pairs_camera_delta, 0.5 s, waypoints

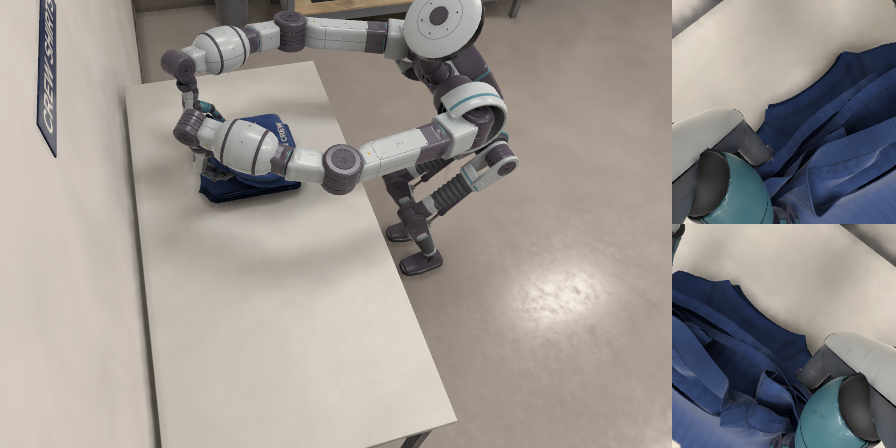R -410 -355 1888, 68 23 70, -64 64 42, 3, tips 21 46 153, 29 69 154, 6 70 153. L -348 -183 1775, 68 23 69, 69 -51 -51, 0, tips 23 -48 152, 29 -70 155, 6 -67 153. Base. Camera 1509, 6 -57 -82

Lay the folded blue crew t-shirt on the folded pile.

R: position x=-19 y=+18 z=+16 rotation rx=+0.4 ry=+0.7 rz=-0.4 grip=-3 thumb thumb_x=+3 thumb_y=+24 thumb_z=-9 index index_x=+0 index_y=-15 index_z=-6 middle middle_x=+1 middle_y=-5 middle_z=-2 | L: position x=-19 y=+18 z=+16 rotation rx=+0.0 ry=+0.5 rz=-0.5 thumb thumb_x=+2 thumb_y=-23 thumb_z=-9 index index_x=+0 index_y=+17 index_z=-7 middle middle_x=+1 middle_y=+4 middle_z=-2 | base forward=+0 left=+0 turn_left=+0.0
